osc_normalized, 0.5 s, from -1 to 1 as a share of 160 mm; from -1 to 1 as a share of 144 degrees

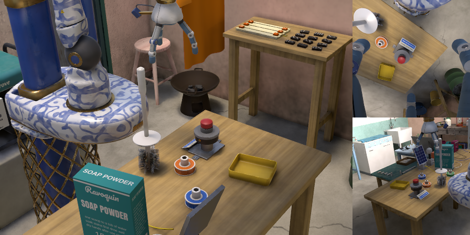R 311 112 1154, 0 0 -100, 4 100 0, 140, tips 0 -78 147, 67 39 147, -67 39 147. Base. Camera 1116 -973 1715, -51 70 -51, 82 57 -5

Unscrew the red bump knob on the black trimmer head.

[0.165, 0.011, -0.199, 0.001, 0.001, -0.288, -0.42, 0.000, 0.071, 0.000, -0.100, -0.059, 0.000, 0.100, -0.059, 0.000, 0.000, 0.000, 0.000]
